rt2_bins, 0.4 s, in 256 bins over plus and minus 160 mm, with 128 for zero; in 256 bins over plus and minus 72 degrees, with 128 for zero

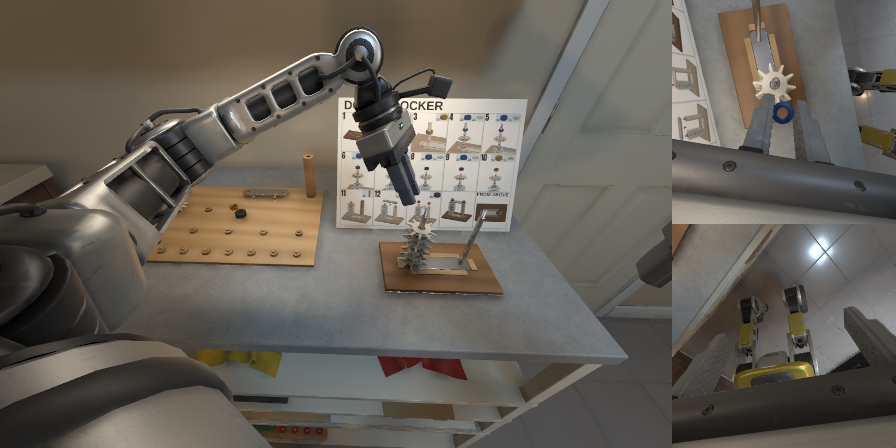R 319 -121 288, 0 0 -100, 0 -100 0, 110. L 468 152 184, 8 -49 -87, -99 -16 0, 20. Base. Head 35 40. Camera 110 49 413, 63 44 -64, 57 -82 0

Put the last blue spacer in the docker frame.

0 128 128 128 128 128 128 0 140 107 120 128 128 128 228 128 128 128 128 128
